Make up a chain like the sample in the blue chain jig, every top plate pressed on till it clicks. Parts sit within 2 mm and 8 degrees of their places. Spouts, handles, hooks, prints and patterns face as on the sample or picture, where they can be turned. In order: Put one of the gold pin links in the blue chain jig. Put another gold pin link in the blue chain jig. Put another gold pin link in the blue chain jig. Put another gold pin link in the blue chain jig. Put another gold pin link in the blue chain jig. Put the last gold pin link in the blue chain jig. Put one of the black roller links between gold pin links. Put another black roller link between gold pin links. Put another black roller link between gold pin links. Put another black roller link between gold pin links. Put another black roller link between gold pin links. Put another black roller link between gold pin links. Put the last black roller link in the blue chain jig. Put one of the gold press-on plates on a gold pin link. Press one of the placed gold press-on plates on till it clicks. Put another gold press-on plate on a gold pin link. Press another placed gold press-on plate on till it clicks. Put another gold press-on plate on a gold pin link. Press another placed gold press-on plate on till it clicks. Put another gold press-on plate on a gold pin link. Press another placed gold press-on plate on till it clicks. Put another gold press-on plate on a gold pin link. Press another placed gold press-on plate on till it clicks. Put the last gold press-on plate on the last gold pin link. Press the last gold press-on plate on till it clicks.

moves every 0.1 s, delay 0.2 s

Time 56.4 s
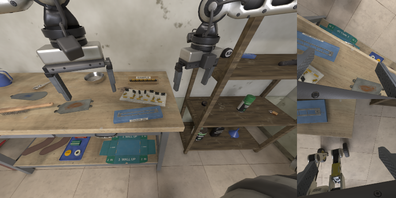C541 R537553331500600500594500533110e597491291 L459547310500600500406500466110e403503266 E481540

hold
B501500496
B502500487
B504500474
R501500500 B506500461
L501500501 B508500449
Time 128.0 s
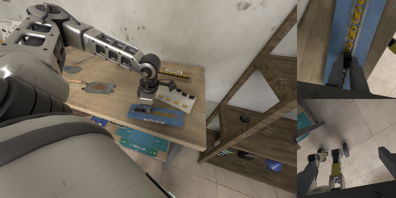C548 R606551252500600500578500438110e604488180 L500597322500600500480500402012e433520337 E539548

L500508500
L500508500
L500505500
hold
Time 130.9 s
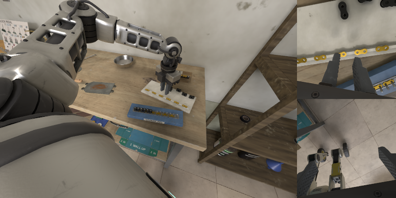C548 R606551252500600500578500438110e604488180 L521594350499600499560500420023e453519341 E539548

L518512523500482499500
L514512518501483499500
L509509512501485500500
L504505507501490500500
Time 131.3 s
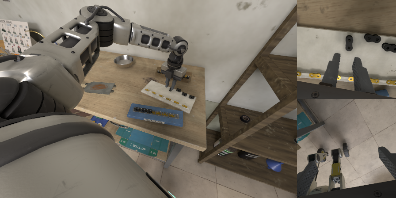C548 R606551252500600500578500438110e604488180 L529596359499600499578500437023e463522341 E539548

L501501502500495500500
L500500500500499500500
hold
hold
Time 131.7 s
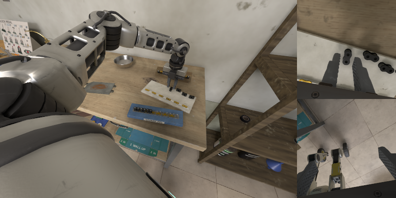C548 R606551252500600500578500438110e604488180 L532600364500600500589500453023e467524341 E539548

L500503500
L500508500
L501510500500499500500
L500508500
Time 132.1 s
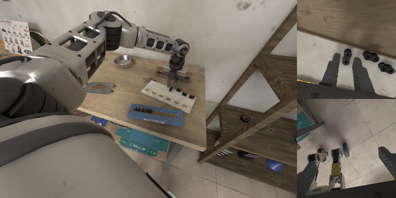C548 R606551252500600500578500438110e604488180 L532601364500600500589500454023e467524341 E539548

L500505500
hold
hold
L500499500500500500476
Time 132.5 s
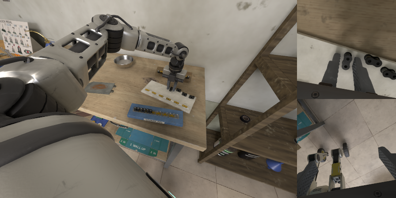C548 R606551252500600500578500438110e604488180 L532604364500600500589500455023e468526341 E539548

hold
hold
L500500500
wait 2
L500491500500505500500e500493500
L500483500500510500500e497487499
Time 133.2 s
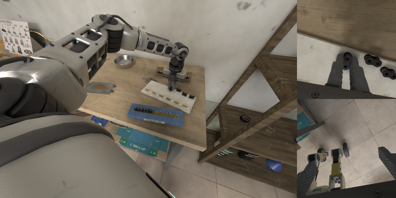C548 R606551252500600500578500438110e604488180 L532604364500600500589500454012e468526341 E539548

L498479497500513500500e494489500
L495481492500515500500e488490500
L492484486500516500500
L488488480500517500500
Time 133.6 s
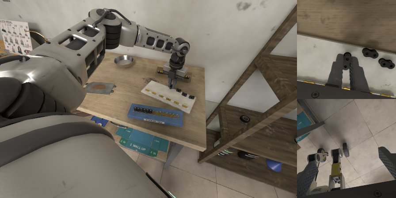C548 R606551252500600500578500438110e604488180 L532598364500600500583500444012e467522341 E539548

L486493476500518500500
L485497474499518500500
L485500473499518500500
L485500473500518500500
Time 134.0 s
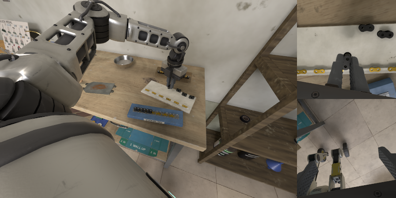C548 R606551252500600500578500438110e604488180 L528593357500600501568500426012e459519341 E539548

L485500473500518501500
L484500473500518501500
L484500473500518500500
L485500473499518500500
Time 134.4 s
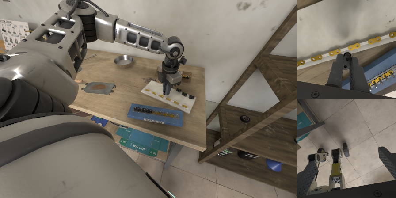C548 R606551252500600500578500438110e604488180 L520592343500600500541500409012e451518340 E539548

L485501473499518500500e488498498
L485502473500518500500e489498498
L486503475500518500500e491499498
L487503478499518501500
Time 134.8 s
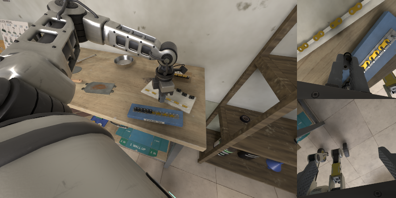C548 R606551252500600500578500438110e604488180 L514592333500600500518500402012e444518339 E539548

L491503484499517501500
L494504490500514500500
L497505496500508500500
L499505499
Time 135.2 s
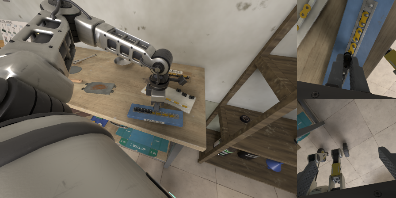C548 R606551252500600500578500438110e604488180 L508594322500600500487500401012e441518339 E539548

hold
hold
hold
L501500500
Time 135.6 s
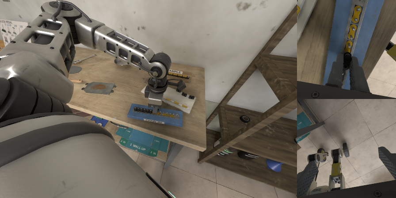C548 R606551252500600500578500438110e604488180 L507596321500600500480500402012e441519339 E539548

L501501500
L501502500
L500503500
L500503500
L500503500
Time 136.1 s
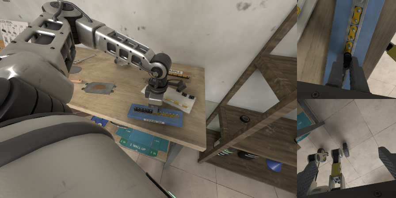C548 R606551252500600500578500438110e604488180 L508596321500600500480500402012e442519339 E539548

hold
L500501500
hold
hold
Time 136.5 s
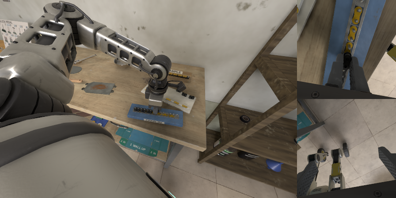C548 R606551252500600500578500438110e604488180 L508597321500600500480500402012e442520339 E539548

L500501500
L500504500
L500507500
L500507500
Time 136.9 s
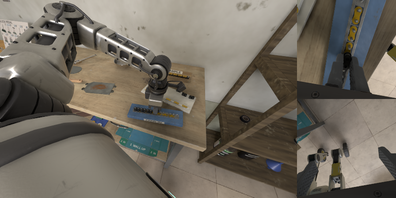C548 R606551252500600500578500438110e604488180 L508598321500600500480500402012e442520339 E539548

L500505500
L500503500
hold
hold
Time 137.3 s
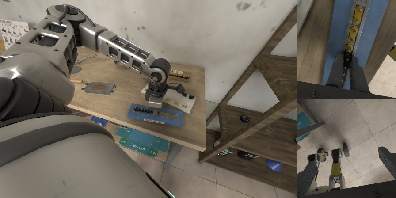C548 R606551252500600500578500438110e604488180 L508600321500600500480500402012e442521339 E539548

hold
L500500500500501500510
L500500500500501500508
L500500500500500500500
